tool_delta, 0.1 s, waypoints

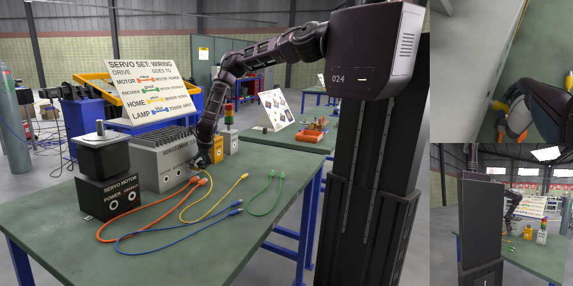R -94 425 1019, -62 75 -24, 53 62 58, 3, tips 11 28 90, 15 50 93, 6 38 53, -9 36 47, -18 35 43. Base. Camera 471, 0 29 96, 100 1 0

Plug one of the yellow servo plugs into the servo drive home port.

R495503497502497495497t505520488i505478483m500500500r500499500l500500500 B500500500
